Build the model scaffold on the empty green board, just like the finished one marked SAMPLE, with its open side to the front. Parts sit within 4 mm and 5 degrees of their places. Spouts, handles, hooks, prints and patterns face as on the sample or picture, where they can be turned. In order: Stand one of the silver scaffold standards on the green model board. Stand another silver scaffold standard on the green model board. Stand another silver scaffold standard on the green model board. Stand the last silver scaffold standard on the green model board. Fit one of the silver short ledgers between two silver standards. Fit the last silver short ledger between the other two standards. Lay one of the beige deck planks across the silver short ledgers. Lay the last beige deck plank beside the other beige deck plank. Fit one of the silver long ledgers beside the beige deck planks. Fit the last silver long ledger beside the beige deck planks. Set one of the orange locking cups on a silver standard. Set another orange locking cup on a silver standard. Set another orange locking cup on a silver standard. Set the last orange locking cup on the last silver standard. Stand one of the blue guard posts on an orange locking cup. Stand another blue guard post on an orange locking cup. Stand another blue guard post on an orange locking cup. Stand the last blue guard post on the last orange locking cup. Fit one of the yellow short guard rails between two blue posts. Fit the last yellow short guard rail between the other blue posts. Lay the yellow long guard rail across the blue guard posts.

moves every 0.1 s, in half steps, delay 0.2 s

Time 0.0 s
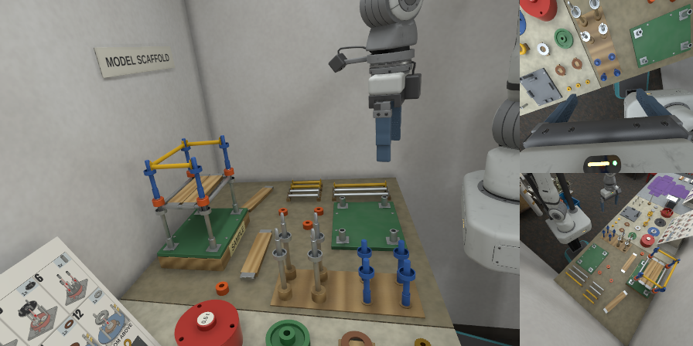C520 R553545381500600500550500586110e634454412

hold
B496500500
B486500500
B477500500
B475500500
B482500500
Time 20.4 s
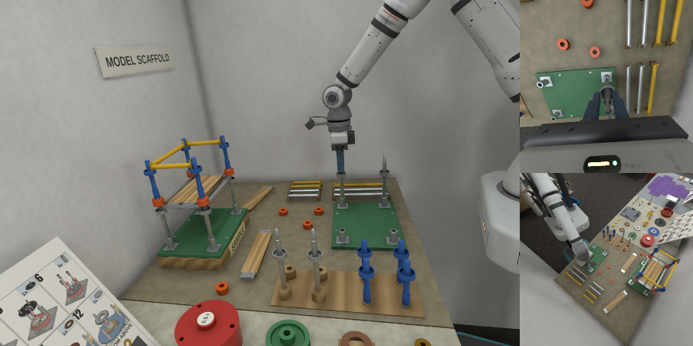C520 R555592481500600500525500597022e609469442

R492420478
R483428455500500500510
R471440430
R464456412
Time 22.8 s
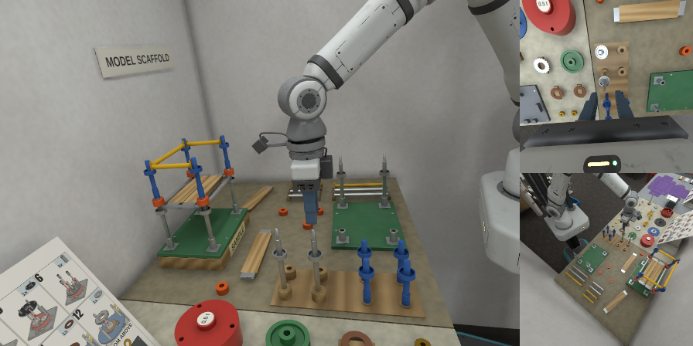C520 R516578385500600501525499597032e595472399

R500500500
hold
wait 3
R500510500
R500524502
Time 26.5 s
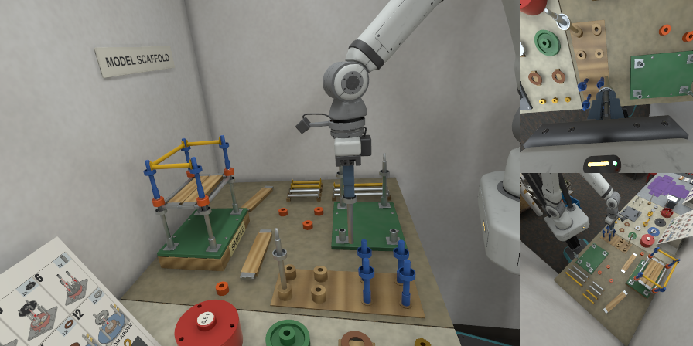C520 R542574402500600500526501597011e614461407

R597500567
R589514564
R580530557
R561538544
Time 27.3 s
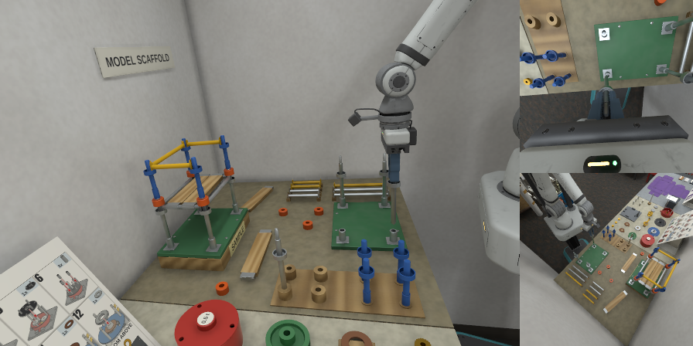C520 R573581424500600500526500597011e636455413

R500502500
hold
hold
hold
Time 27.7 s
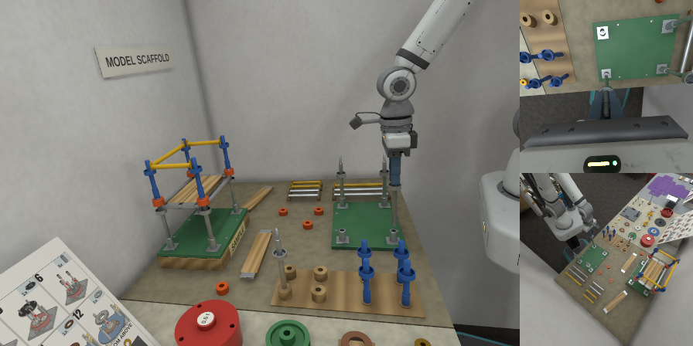C520 R573582425500600500526500597011e635455413

hold
R500510500
R498520500
R498528500
R498532500
R500534500
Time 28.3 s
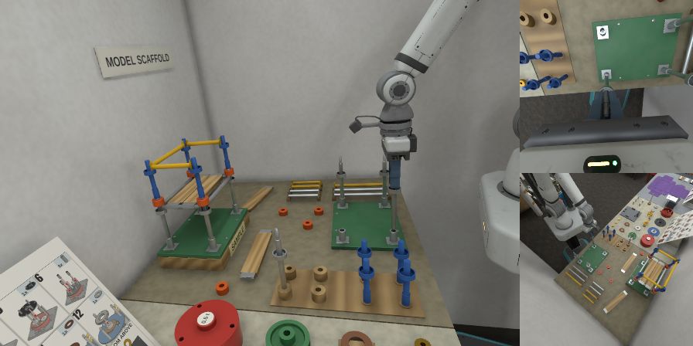C520 R573585425500600500526500597011e632455414

R500532500
R500524500
R502516500
hold
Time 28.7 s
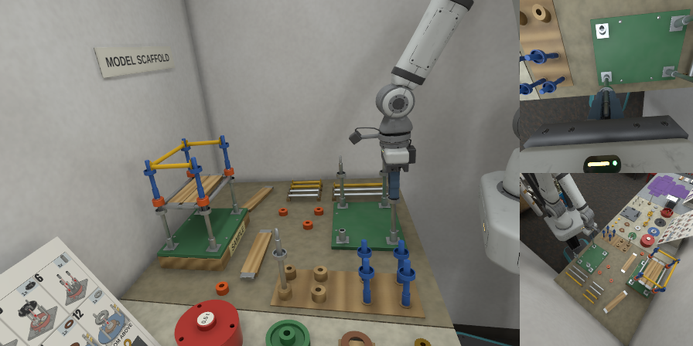C520 R573592425500600500526500597011e626457415

hold
hold
R500500500500500500511
hold
hold
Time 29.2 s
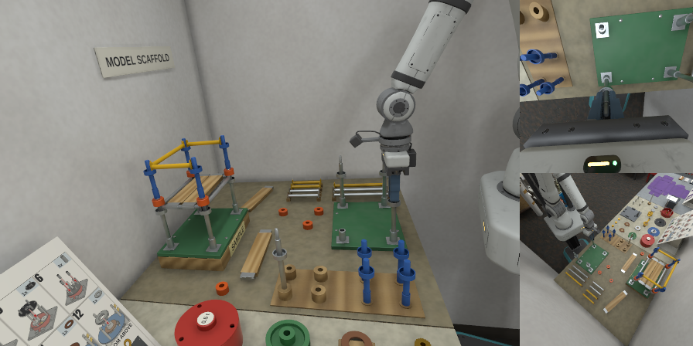C520 R573594425500600500526500597011e624458415

hold
hold
hold
R500492500
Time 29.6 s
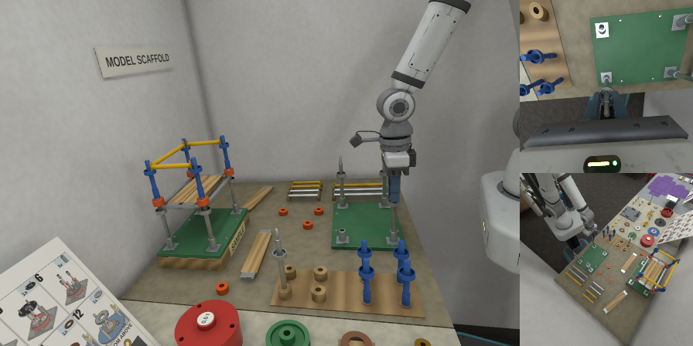C520 R573594425500600500526500597022e624458415

R500478500
R500456500
R500432500
R492420495
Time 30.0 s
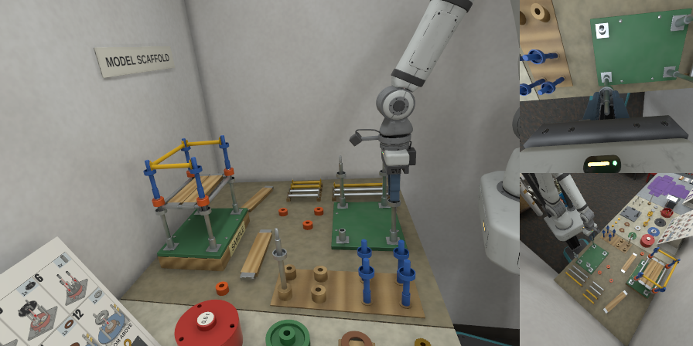C520 R573592425500600500526500597022e626457415

R475418488
R452430477500500498510
R428442467
R411460458
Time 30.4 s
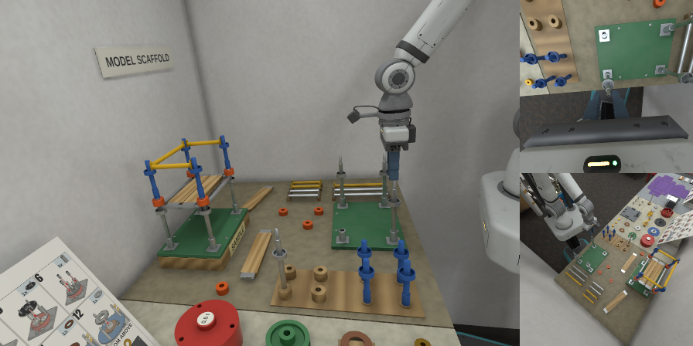C520 R571576423500600500526500597022e638454412

R402478453
R400494453
R398502453
R398504451
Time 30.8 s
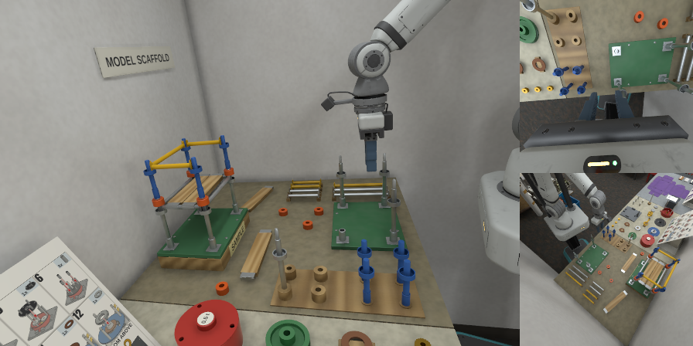C520 R554567415501600500526500597032e630456411

R400504451
R400504451
R398504453
R400510453
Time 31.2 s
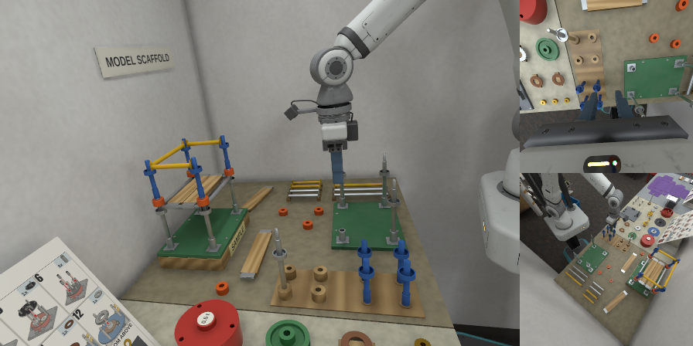C520 R533567405501600500526499597032e612462409

R402520453
R409530456
R419538462
R440540472
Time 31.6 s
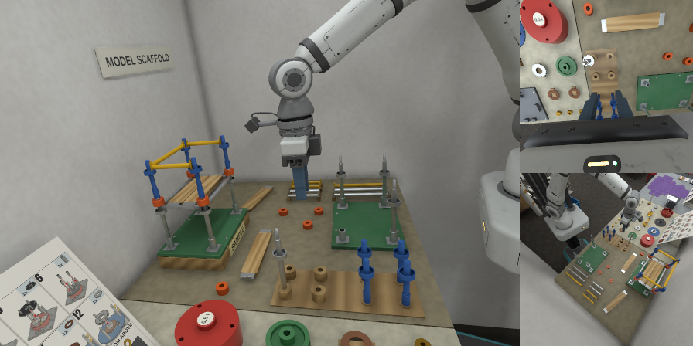C520 R512569395501600500526500597032e595472404

R465538482
R483526493
R494514498
R500504500500500502500
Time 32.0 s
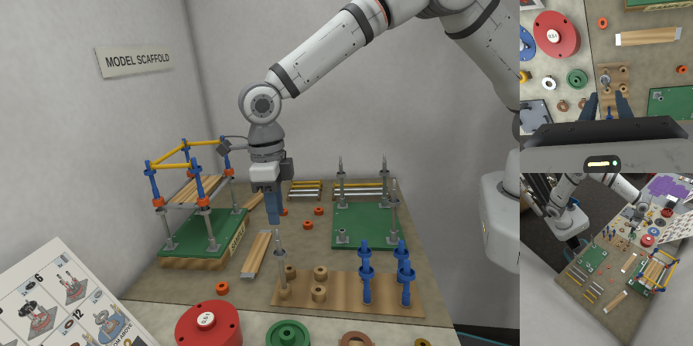C520 R498578389501600500526500597032e582482401

R502502500
hold
hold
hold
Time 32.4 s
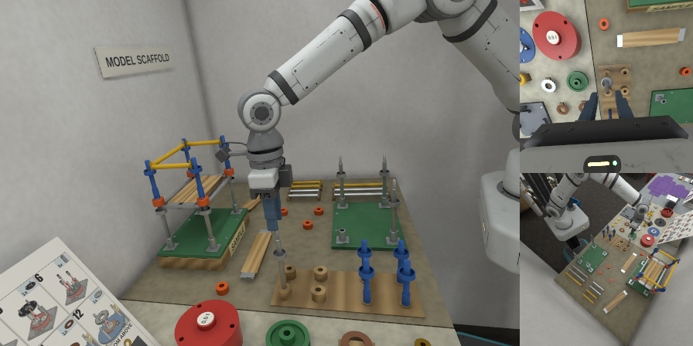C520 R498580389500600500526500597032e581483400

hold
R500510502
R500524502
R500544502
R502558502
R502560502
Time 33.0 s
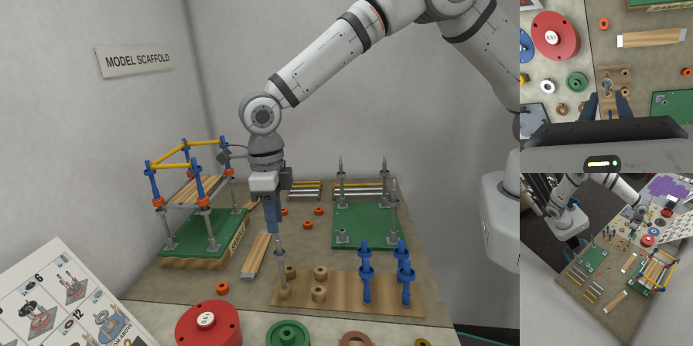C520 R498582389500600500526500597032e581484400

R500548500
R500532500
R500518500
R502508500
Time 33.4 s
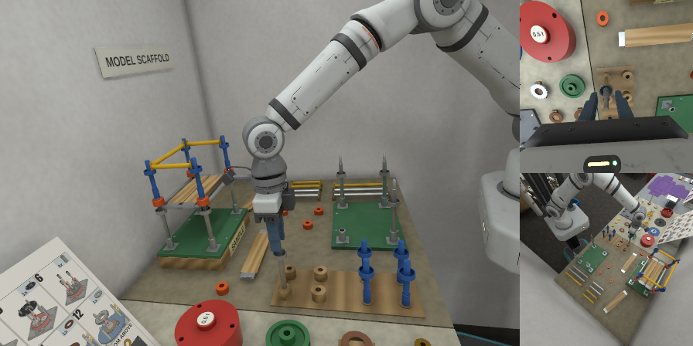C520 R498593389500600500526500597032e577488400

hold
R500500500
R500500500500500500468
hold
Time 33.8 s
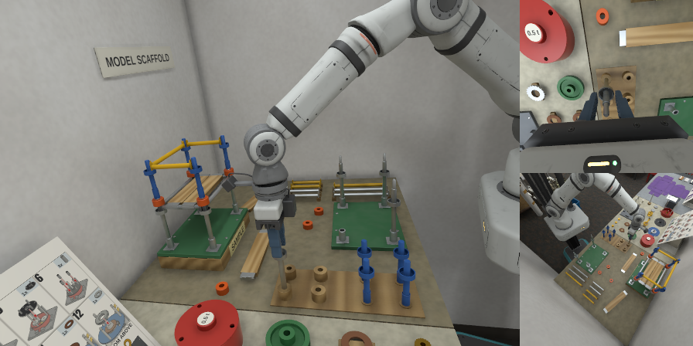C520 R498596389500600500526500597032e576489400

hold
R500498500
hold
hold
R500498500
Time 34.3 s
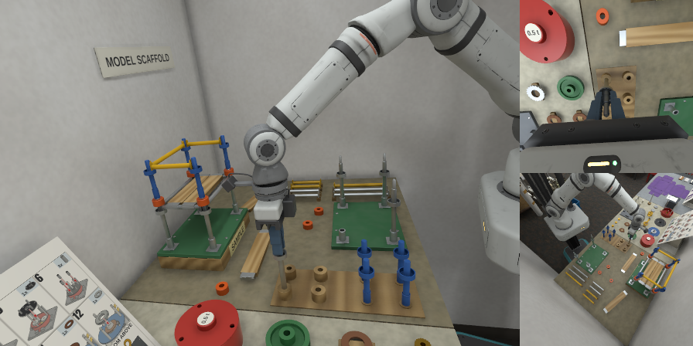C520 R498596389500600500526500597012e576489400

R500486500
R500472500
R502456502
R506444506
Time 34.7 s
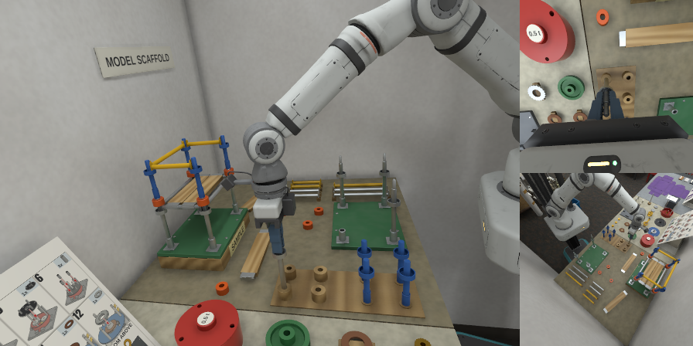C520 R498594389500600500526500597011e576489400

R521432521
R539432539
R558442556
R569458567
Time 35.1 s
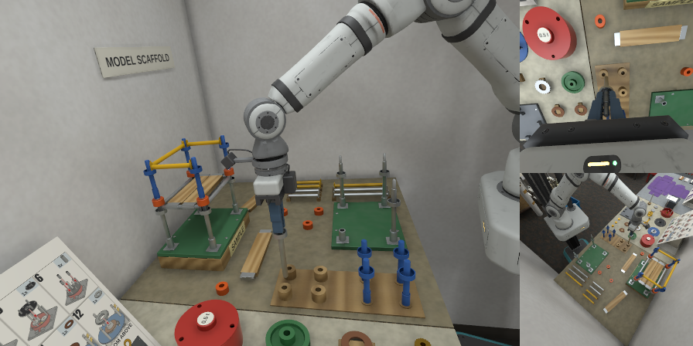C520 R501582392500600500526500597011e581483401

R573474573
R575482575
R575488575
R575492575
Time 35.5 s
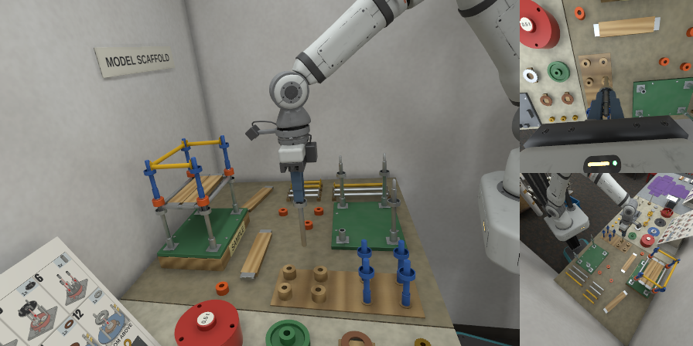C520 R515574406500600500526500597011e594472408

R575504575
R573514573
R565526566
R554532554
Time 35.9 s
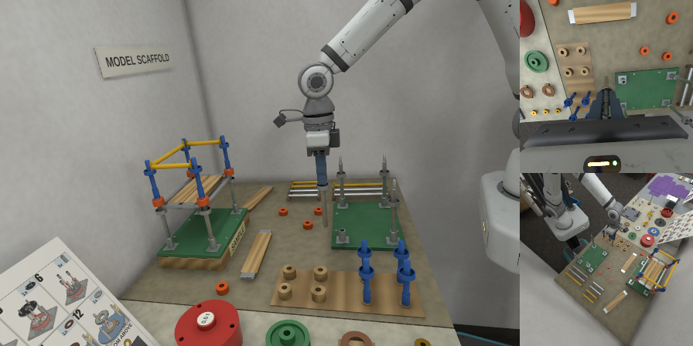C520 R531574422500600500526500597011e606465414

R537532536
R521528521
R511518507
R502508502
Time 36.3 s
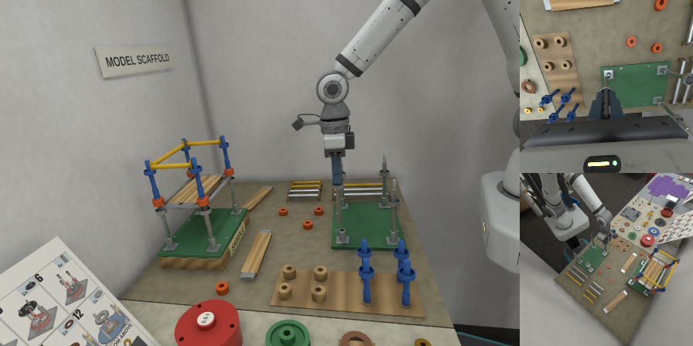C520 R541581432500600500526500597011e611463418

R500502500
hold
hold
hold
hold
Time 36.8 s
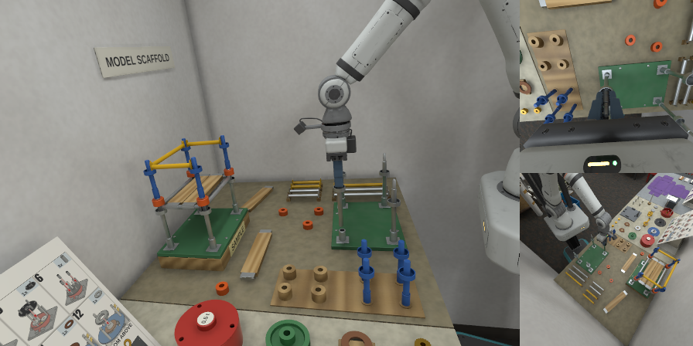C520 R541583433500600500526500597011e610463419

R502506502
R504514504
R504518502
R502520500
R500524500
R500526500
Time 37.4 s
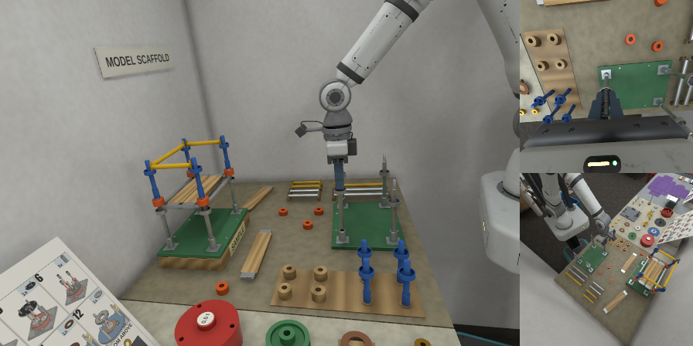C520 R542585433500600500526500597011e609464419

R500528500
R500528500
R500520500
R500512500
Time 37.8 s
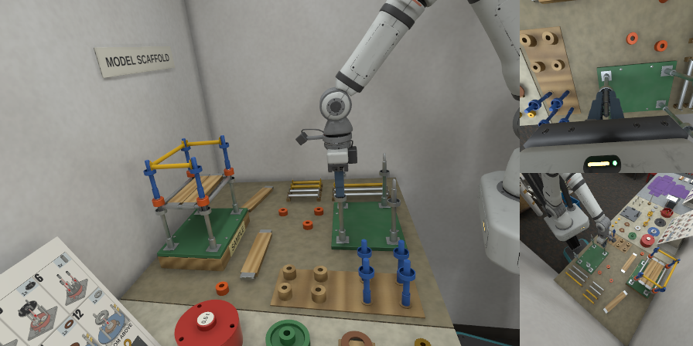C520 R542590433500600500526500597011e605465420

hold
hold
hold
R500500500500500500511
